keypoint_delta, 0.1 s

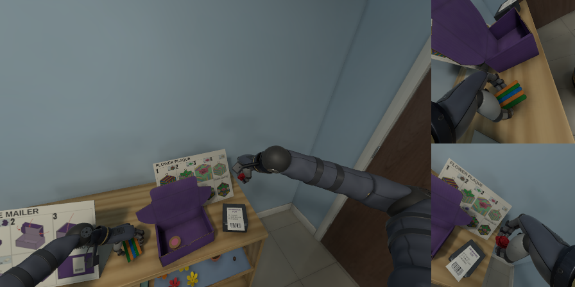R 107 396 444, -5 98 17, -29 -18 94, 21, tips 14 26 124, 23 62 125, 6 64 125, -10 41 59, -21 40 54. L -363 692 330, 0 100 0, -75 0 -66, 51, tips 15 -13 125, 24 -80 126, 6 -80 126, -10 -41 62, -21 -40 56. Base. Camera 725, 0 48 88, 100 0 0

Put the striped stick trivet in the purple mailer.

R500500500496497513504502486t500505499i500499500m500497499r500500500l501500500 L492467483512501509490500490t500497500i500501500m500502500r500500500l500500500 B500500500
